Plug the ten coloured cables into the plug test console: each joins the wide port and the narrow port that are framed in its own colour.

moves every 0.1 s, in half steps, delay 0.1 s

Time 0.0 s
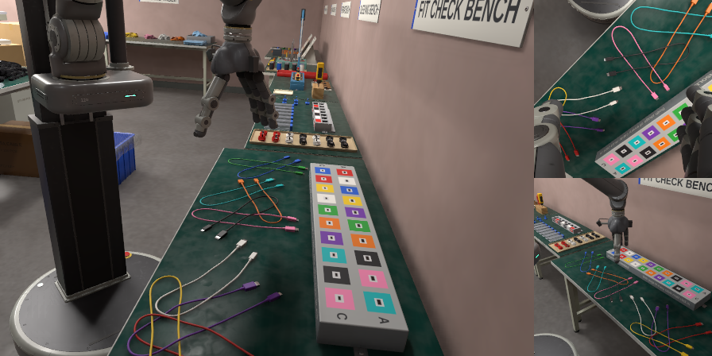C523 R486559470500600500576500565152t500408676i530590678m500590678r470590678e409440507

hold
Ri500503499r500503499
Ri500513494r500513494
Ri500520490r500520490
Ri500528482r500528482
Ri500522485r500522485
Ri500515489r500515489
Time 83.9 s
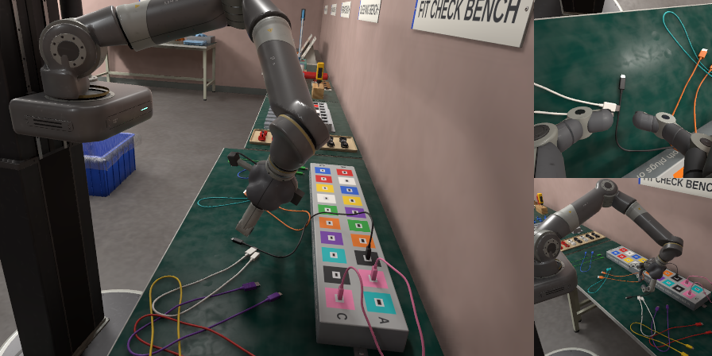C523 R499608446467581549549470582022t500476658i530625657m500522660r470622660e489498487

R489546525519514555500
R491546521517512549500
R495546514510508536500
R497542510505506520500
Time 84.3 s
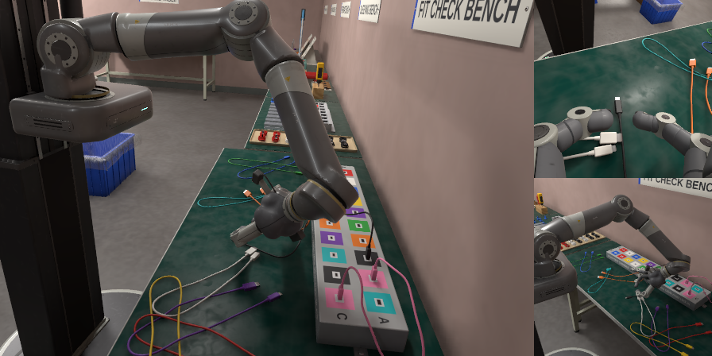C523 R497618451446558561565482574022t500476658i530625657m500522660r470622660e491513470

R496526506502504508500
hold
hold
R500498500500500500500
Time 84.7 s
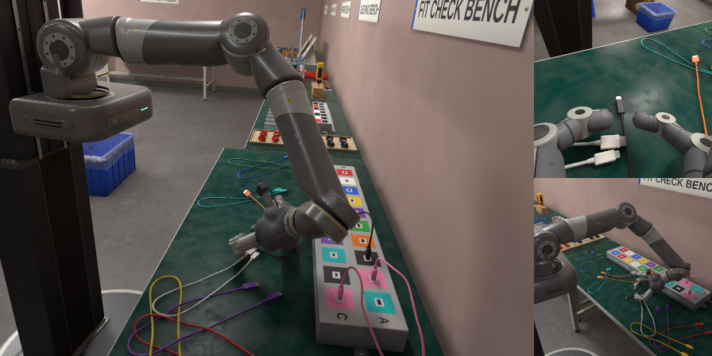C523 R497621451445555562566484573022t500476658i530625657m500522660r470622660e491517467

hold
R500500500
R498502502
R493506510
R489512517
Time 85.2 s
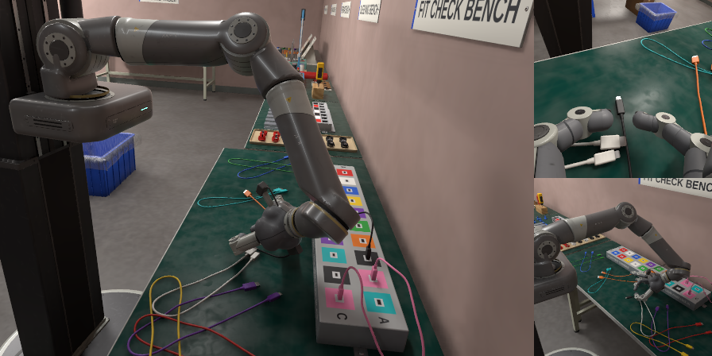C523 R496621451445555562566484573022t500476658i530625657m500522660r470622660e492517467

R487516519500498498500
R489520517e503514528
R493520510e503518518
R496518504498498500500e502514504
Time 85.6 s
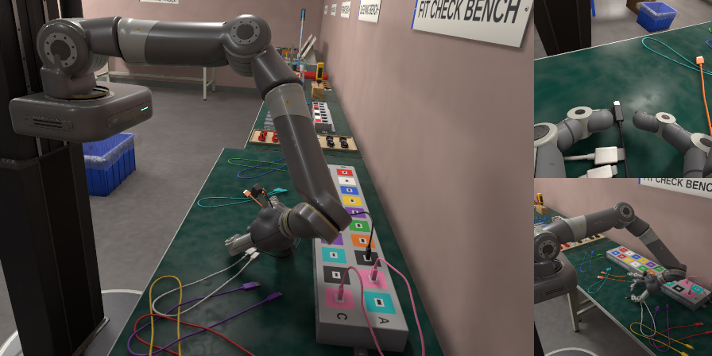C523 R494625455445556562566483574022t500476658i530625657m500522660r470622660e492519472

R498514502e502512502
R500510502
hold
hold
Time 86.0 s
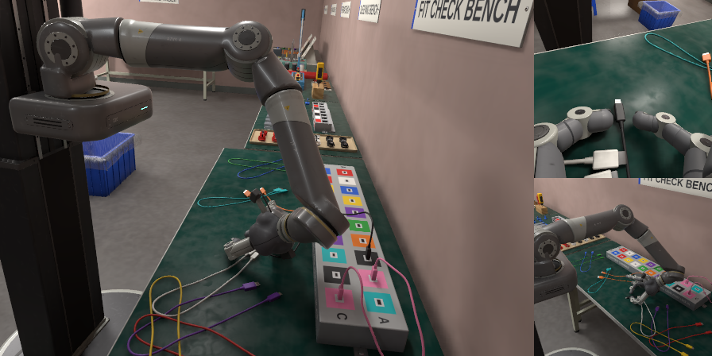C523 R493628456444556561565484574022t500476658i530625657m500522660r470622660e492521473

hold
Rt500504500m500496500r500503497
Rt500505500m500495500
Rm500495500
Rt500504500m500495500
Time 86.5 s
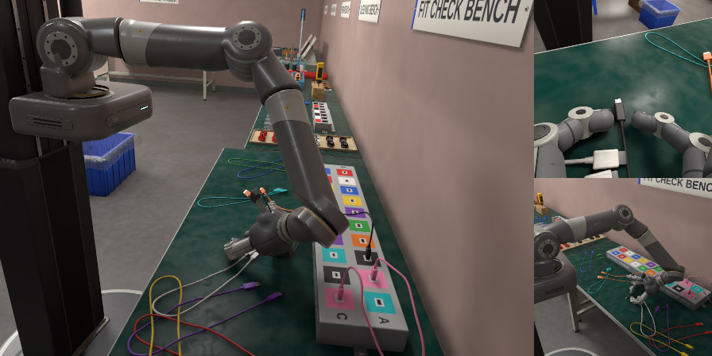C523 R493628456444556561565485574016t500479658i530625657m500518660r470622660e492521473

Rt500503500m500495500r500503497
Rt500503500m500495500
Rt500504500m500495500
Rt500504500m500495500
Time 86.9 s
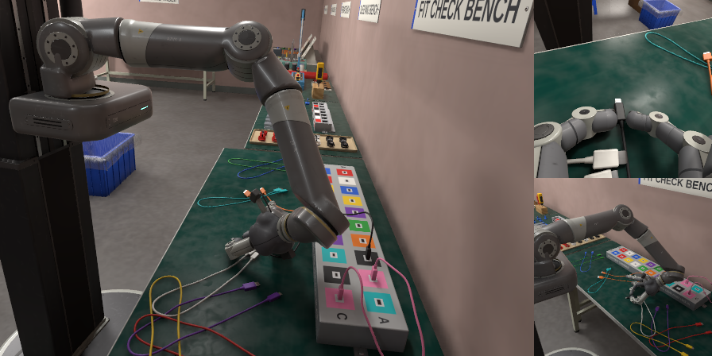C523 R493628456444556561565485574009t500481658i530625657m500513660r470622660e492521473

Rt500505500m500495500
Rt500501499m500498499r500503497
Rt500502498i500497502m500495496r500501499
Rt500504496i500493506m500492494r500497502
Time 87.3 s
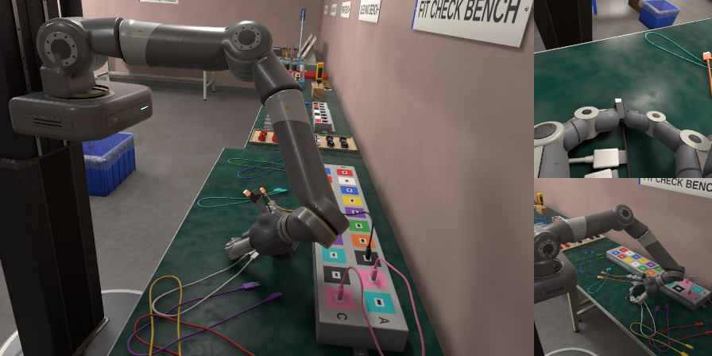C523 R493628456444556561565484574005t500483658i530624657m500511661r470621660e492521473

Rt500504497i500493506r500493505
Rt500506497i500492506m500491495r500492507
Rt500506497i500492506r500492506
R498504500500500502500i500492506r500493505
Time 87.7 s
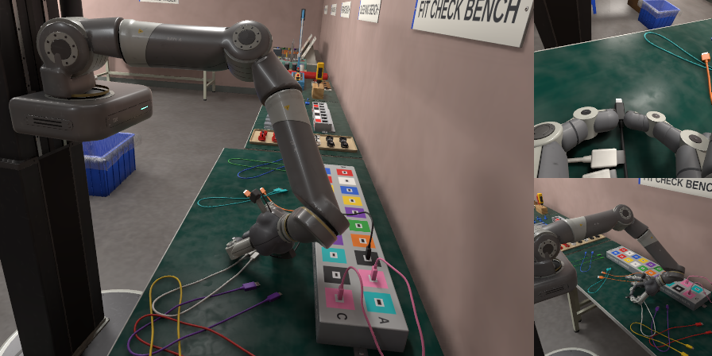C523 R494628456445556561565483574005t500482658i530616664m500511660r470617664e492521473

Ri500492505r500492506
R498498500t500507497i500492505m500490495
R500474498t500510494i500493504m500485491r500493505
R502446492498500498500t500511494i500492505m500483490
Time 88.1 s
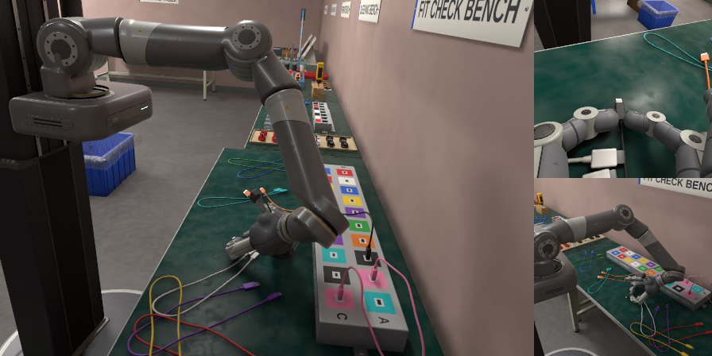C523 R494626456444556562565483574005t500483659i530606671m500511660r470611668e492519473

R509424479497500480500i500492504m500484491
R518416465494502460500t500507496i500493504m500489495r500499500
R524422453491500446500t500506496m500492496r500501499
R525432447487498441500i500496502e478420539
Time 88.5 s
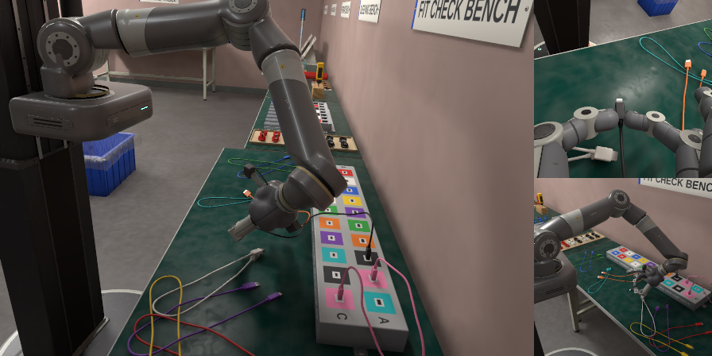C523 R498609449463572559559469575005t500482659i530598675m500511661r470603673e489499479

R527440446483496439500i500498500
R531446446481494437500
R533452442477492437500i500499500
R533456440473492439500t500507496m500490494e478456531
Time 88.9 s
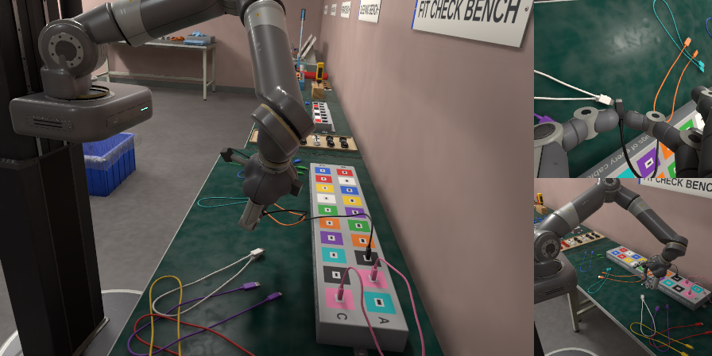C523 R504598437496587548540457581005t500482659i530595676m500511661r470602674e485488485

R537460444469492442500e482468531
R543466446467492444500t500508496m500489494e485476527
R547476445463492446500t500509495m500487493e491490524
R553488445461494448500t500510494m500486491e499504522
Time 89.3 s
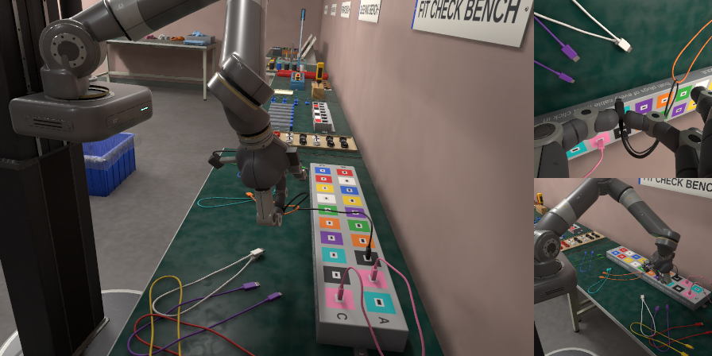C523 R514590424534590527517466592005t500483659i530595676m500511661r470602674e481480490

R567510450462496454500t500511494m500484490e513528513
R578536456466496464500t500512493m500482488e524550505
R579564472481498479500e530566494
R571582488494500492500e529570486
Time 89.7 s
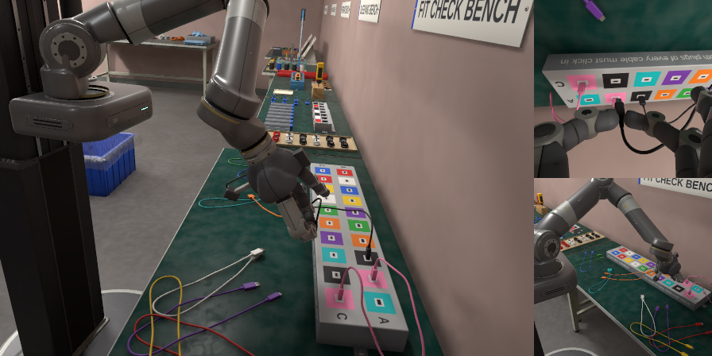C523 R532596412560580506506488599005t500483659i530595676m500511661r470602674e485489492

R556578501e523562489
R538560506e518552491
R518534505
R504514504
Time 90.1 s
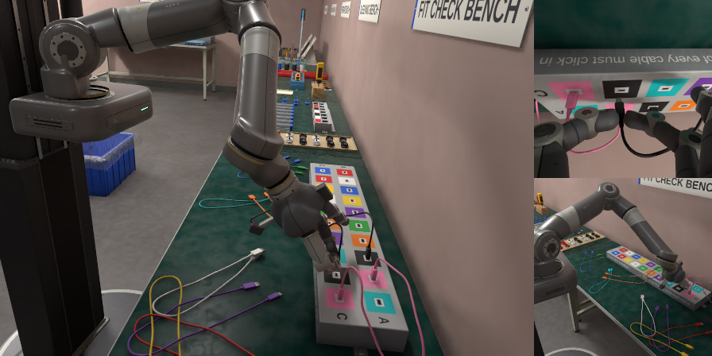C523 R541608412561579506506488599005t500483659i530595676m500511661r470602674e488498490

Rt500511494m500483490
Rt500508496i500499501m500488494
Rt500507496m500490494
Ri500499500
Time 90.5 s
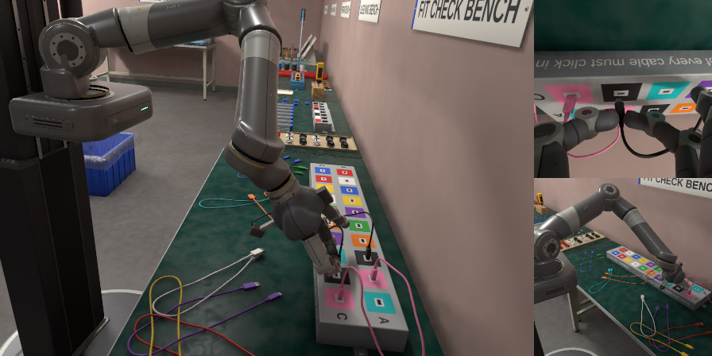C523 R541609412561579506506489599005t500483659i530594677m500511661r470602674e489500491

Rm500490494
Ri500501499
R500500500502498498500
R500502500504492498500
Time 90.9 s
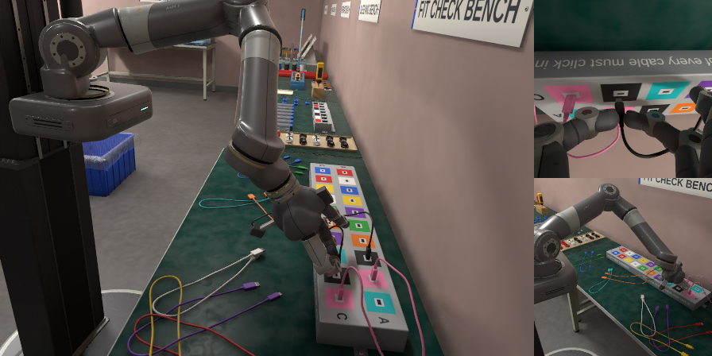C523 R541609413561579506506488599005t500483659i530594676m500511661r470602674e489500491

R500504500506490500500
R500506500506490502500
R500504502504492500500
R500504500
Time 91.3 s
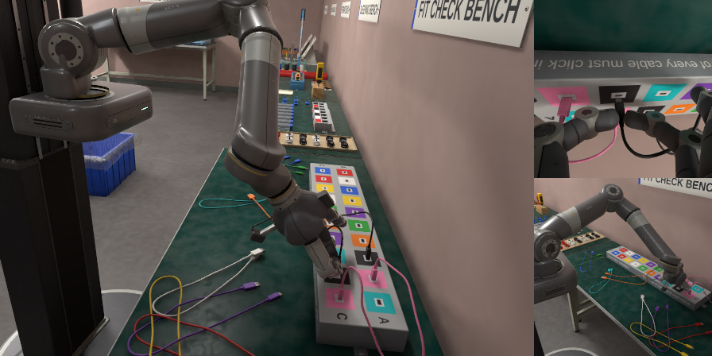C523 R541610413560579513499485599005t500483659i530594676m500511661r470602674e489500485

R500506500
R500506500
R500506500
R500508500
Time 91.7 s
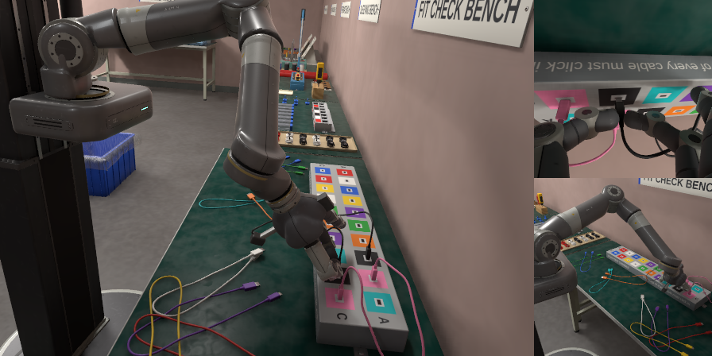C523 R541611413561578514498484599005t500483659i530594676m500511661r470602674e490500484

Rm500489494
Rt500508496m500487493
Rt500509495m500485492
Rt500510494m500484490
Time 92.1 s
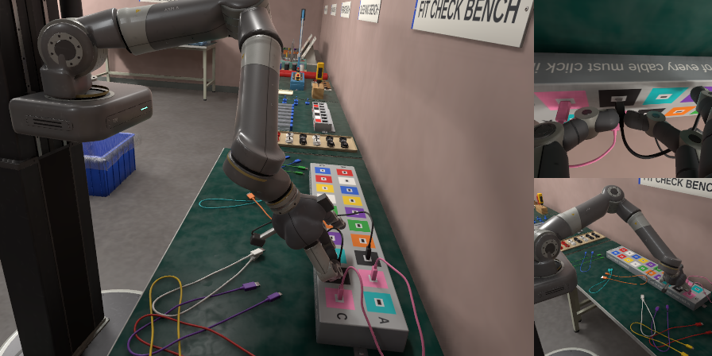C523 R541611413561578514498484599005t500483659i530594676m500511661r470602674e490501484

Rt500512493m500482489
R500508502t500518489i500503499m500473481r500507495
R500510502t500523484m500466473
R500514502i500501500m500465472r500506496
R500518502502498498500
R500520502i500498501
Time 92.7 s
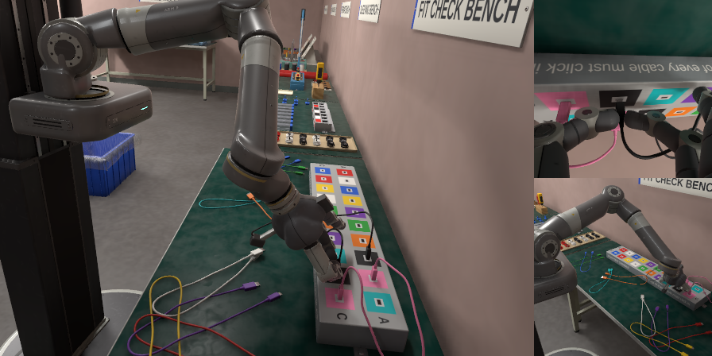C523 R541612413561578514498484599005t500483659i530597675m500511661r470603673e490501484

R500524502
R500526506
R500528506
hold
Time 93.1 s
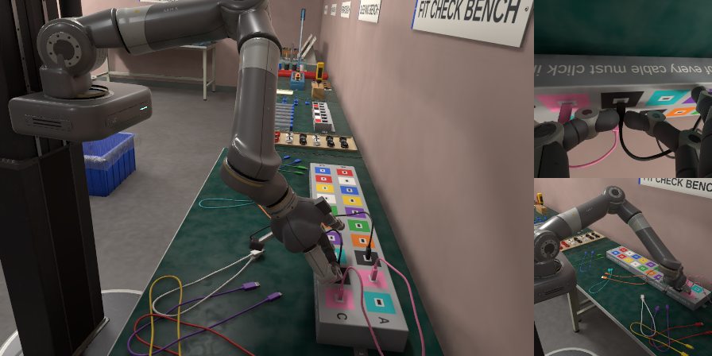C523 R541612412563577514497484599005t500483659i530595676m500511660r470604673e490501482

R502528506
R502512504
R502506504
R502502504
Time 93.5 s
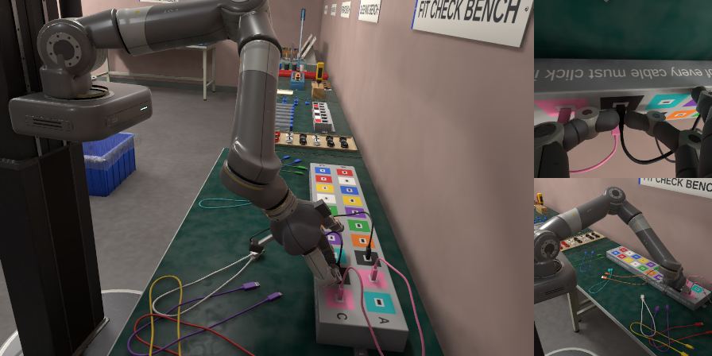C523 R541613413562577515497484599004t500483659i530596676m500511661r470604673e490502482

hold
hold
R502502502r500504498
Rt500516489i500506497m500476482
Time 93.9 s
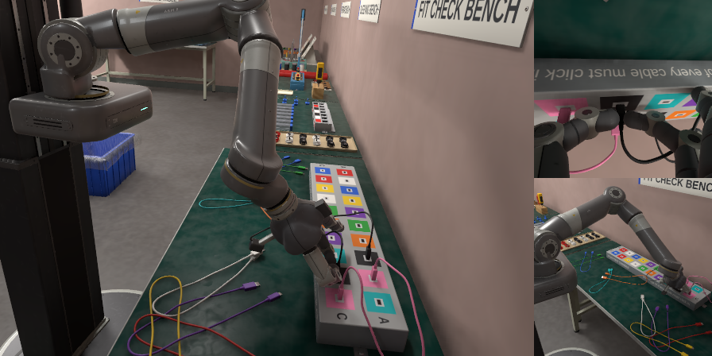C523 R541613413562577515497484599004t500483659i530595676m500511661r470604673e490502482

R502500502t500502497i500513493m500496494r500512491
R500498500t500493500i500525484m500509499r500517487
R485480491t500492500m500512499e498492500
R469460478t500492499i500516489m500513500r500511491
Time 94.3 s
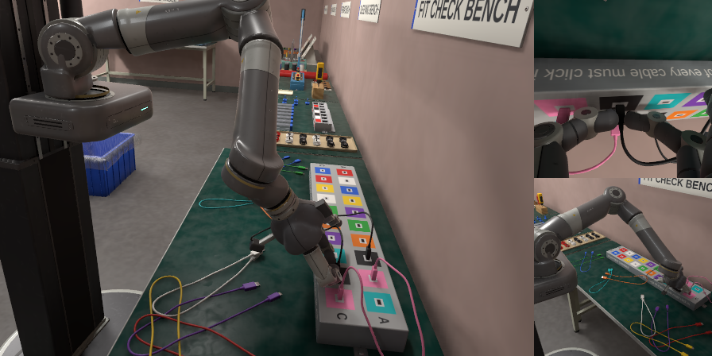C523 R541613413561578515497483599009t500481658i530612667m500513659r470617664e490502482

R458448456t500496499i500509493m500506500
R455442436m500501500
R452438422504502504500e487470441
R452440428512502507500t500500501
